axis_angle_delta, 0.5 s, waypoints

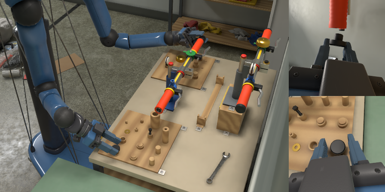R 512 -378 35, 79 22 -57, 27 -96 0, 47. L 637 296 171, 84 -35 42, 49 14 -86, 32. Base. Camera 1016 -1218 1088, -32 70 -64, 91 40 -1

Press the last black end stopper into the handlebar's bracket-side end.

right position: 0.5 0.2 -0.3; rotation: 0.79 -0.57 -0.22 0.4
left position: 0.0 0.1 0.1; gripper: 0.0
base: 0.0 0.0 0.0
